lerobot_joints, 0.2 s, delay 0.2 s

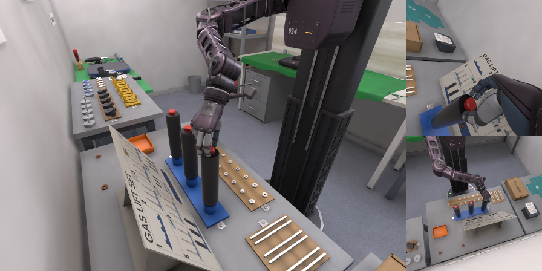R joints 77 5 -102 75 46 -50 59, 558 127 245, 3 1 -100, 87 50 3, 32, tips 13 17 105, 20 61 105, 5 62 105, -9 35 49, -18 34 45. Torso joints 827. Base. Camera 784 490 561, -42 -73 -54, -86 51 -2
{"j1.pos": 76.8, "j2.pos": 5.4, "j3.pos": -101.6, "j4.pos": 75.1, "j5.pos": 46.1, "j6.pos": -49.6, "j7.pos": 59.2, "grip.pos": 40, "thumb_x.pos": 13.0, "thumb_y.pos": 17.0, "thumb_z.pos": 104.8, "index_x.pos": 19.7, "index_y.pos": 61.5, "index_z.pos": 104.9, "middle_x.pos": 5.3, "middle_y.pos": 62.2, "middle_z.pos": 105.0, "ring_x.pos": -8.7, "ring_y.pos": 34.7, "ring_z.pos": 49.4, "little_x.pos": -18.2, "little_y.pos": 33.7, "little_z.pos": 44.8, "t1.pos": 826.6, "forward.pos": 0.0, "left.pos": 0.0, "turn_left.pos": 0.0}

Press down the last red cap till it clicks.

{"j1.pos": 77.9, "j2.pos": 5.3, "j3.pos": -101.0, "j4.pos": 75.1, "j5.pos": 48.4, "j6.pos": -50.4, "j7.pos": 57.9, "grip.pos": 39, "thumb_x.pos": 12.4, "thumb_y.pos": 17.2, "thumb_z.pos": 105.1, "index_x.pos": 20.4, "index_y.pos": 60.8, "index_z.pos": 105.7, "middle_x.pos": 5.3, "middle_y.pos": 61.1, "middle_z.pos": 105.2, "ring_x.pos": -8.7, "ring_y.pos": 33.9, "ring_z.pos": 54.1, "little_x.pos": -17.6, "little_y.pos": 32.6, "little_z.pos": 49.3, "t1.pos": 826.6, "forward.pos": 0.0, "left.pos": 0.1, "turn_left.pos": 0.0}
